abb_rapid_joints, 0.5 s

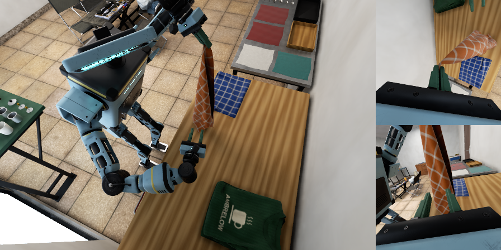R joints 84 39 -57 81 146 -69 -79, 534 -98 1057, -18 98 -9, 98 18 0, 36. L joints 157 23 -80 87 91 -101 -42, 503 101 1388, 67 0 -74, -71 27 -65, 2. Torso joints 433. Base. Camera 697 -493 1852, -24 45 -86, 92 38 -5
T_ROB_R: MoveAbsJ [83.5,39.4,-56.6,80.6,146.1,-69.1,-79.2], vmax, fine, tool0;
T_ROB_R: g_MoveTo 35.8;
T_ROB_L: MoveAbsJ [157.1,23.4,-79.7,86.5,90.5,-100.9,-42.3], vmax, fine, tool0;
T_ROB_L: g_MoveTo 1.9;
Set_torso [433.3];
Set_base [0.0,0.0,0.0];

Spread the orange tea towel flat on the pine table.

T_ROB_L: MoveAbsJ [156.8,23.4,-78.9,86.3,90.1,-101.2,-62.0], vmax, fine, tool0;
T_ROB_L: g_MoveTo 0.8;
Set_base [-0.1,0.0,0.0];
